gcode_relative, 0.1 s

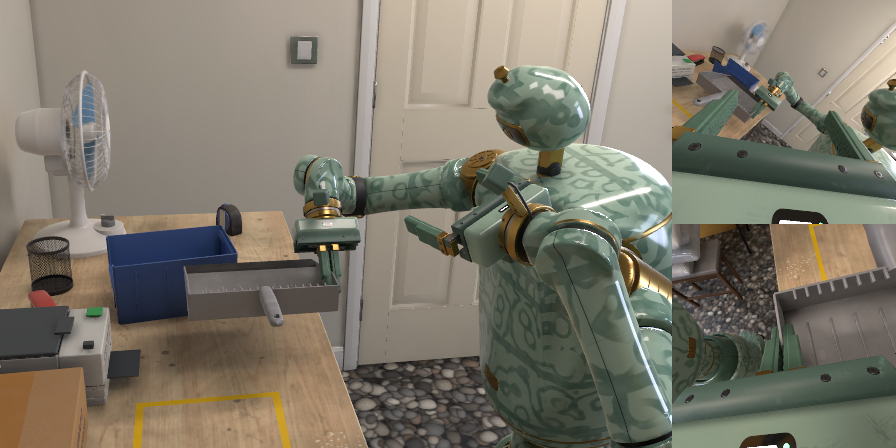R 445 -56 1000, -1 71 -70, 100 3 1, 3. L 359 224 1258, 33 -94 -7, -86 -33 38, 110. Camera 689 1061 1585, -20 -90 -38, -98 20 4

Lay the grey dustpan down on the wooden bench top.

T1 G91 G1 X-0.6 Y0.2 Z-21.9 A0.0 B0.0 C0.0 S0.0
